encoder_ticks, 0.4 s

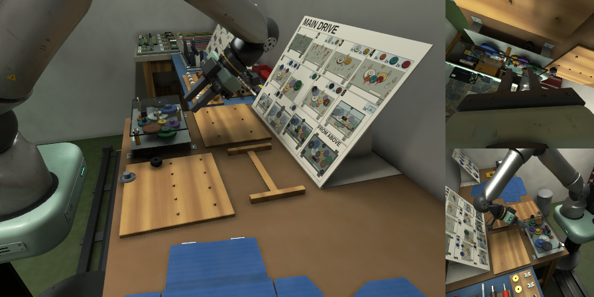R joints 19 42 40 90 -2 98 5, 439 109 101, -73 13 -68, 17 -92 -36, 31. Torso joints 396. Base. Camera 363 -534 362, 19 83 -53, 97 -24 -2
2262,2527,2507,3073,2027,3162,2104,31,396,0,0,2048

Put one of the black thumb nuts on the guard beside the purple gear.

2127,2585,2336,2990,2057,3249,2208,31,395,0,0,2048
